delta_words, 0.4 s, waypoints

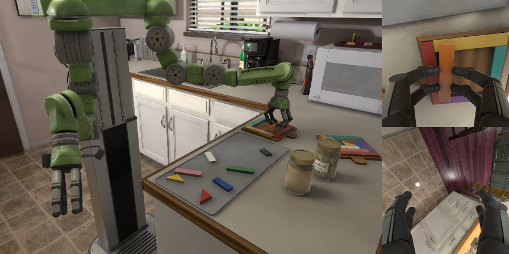R -287 427 490, 15 79 -60, 33 -61 -72, 126, tips 18 -74 147, 18 74 147, -18 74 147, -18 -74 147. L 409 509 1164, -1 100 1, -62 -1 78, 18, tips 18 18 131, 18 -17 131, -18 -17 131, -18 18 131. Base. Camera 1517, 0 41 91, 100 0 0

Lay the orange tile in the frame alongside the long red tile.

R right 0 tipaway 0i500500500m500500500r500500500 L right 17 down 10 away 12 ccw 7 close 15t500494496i500512494m500512494r500487494 B500500500
